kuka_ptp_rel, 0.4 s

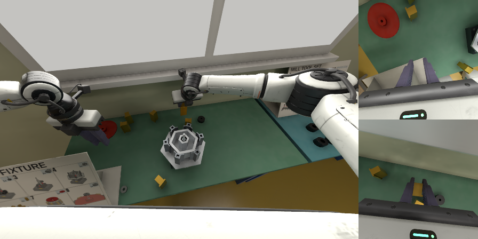R joints 85 13 -104 77 -118 56 -120, 625 -7 131, 48 13 -86, 26 -96 0, 24. L joints 101 73 -109 124 -92 81 -129, 364 315 175, 0 0 -100, 0 -100 0, 31. Torso joints 403. Base. Head 1 52. Camera 146 1 605, 62 1 -79, 2 -100 0

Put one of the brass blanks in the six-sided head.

R: PTP_REL {A1 7.43, A2 3.67, A3 2.72, A4 21.93, A5 -0.64, A6 12.88, A7 16.34}
R: GRIP(0.2)
